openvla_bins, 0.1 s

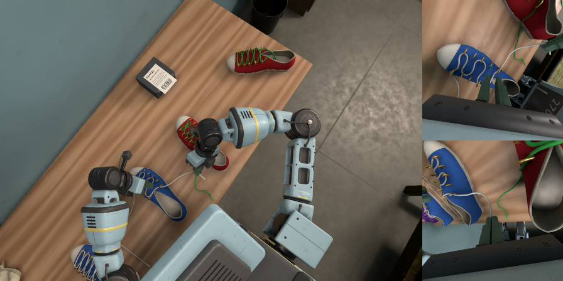R -48 112 1047, -20 65 73, 70 -42 57, 1. L -227 159 1028, 40 23 89, 86 22 -45, 12. Base. Camera 1175, 1 -19 -98

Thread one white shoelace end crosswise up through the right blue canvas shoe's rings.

128 128 128 128 128 128 0 123 130 132 138 135 130 28 128 128 128
